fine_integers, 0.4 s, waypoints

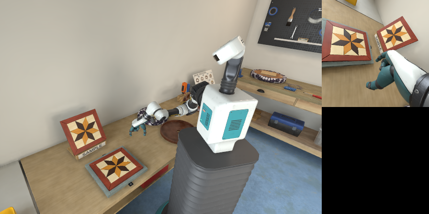R 348 -324 152, 1 0 -100, 99 -10 1, 52, tips 15 1 124, 15 93 125, 7 43 74, -10 40 66, -21 39 60. Base. Camera 484 598 884, -26 -84 -48, -96 26 7
34842,-32366,15191,23308,20988,67,5201,1516,90,12424,1503,9266,12500,662,4316,7394,-958,4045,6572,-2132,3866,5994,0,0,0

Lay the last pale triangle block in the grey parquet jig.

34503,-32549,15368,23379,20968,95,5192,1605,121,12393,1508,9262,12503,663,4317,7405,-959,4008,6525,-2112,3860,6000,15,6,1
